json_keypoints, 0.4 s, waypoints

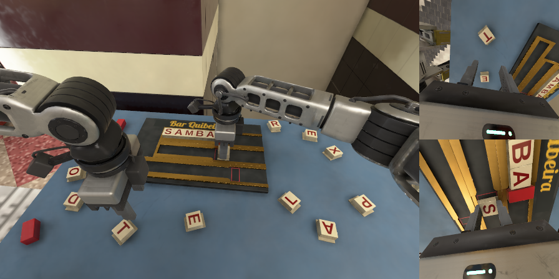R 496 -41 39, 0 0 -100, 100 -10 0, 33. L 297 144 123, 0 0 -100, 100 -2 0, 48. Base. Head 0 46. Camera 121 0 468, 70 0 -72, 0 -100 0
{"right": {"points": [496.8, -40.7, 159.0, 470.1, -38.2, 39.1, 522.7, -43.3, 38.9]}, "left": {"points": [297.4, 144.8, 242.5, 331.2, 143.6, 122.5, 263.4, 144.9, 122.6]}, "base": [0.0, 0.0, 0.000], "head": [0.000, 0.801]}

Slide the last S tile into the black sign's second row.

{"right": {"points": [496.5, -40.7, 152.7, 475.0, -38.6, 32.7, 517.0, -42.8, 32.6]}, "left": {"points": [297.4, 144.7, 242.6, 331.1, 143.5, 122.5, 263.3, 144.8, 122.6]}}
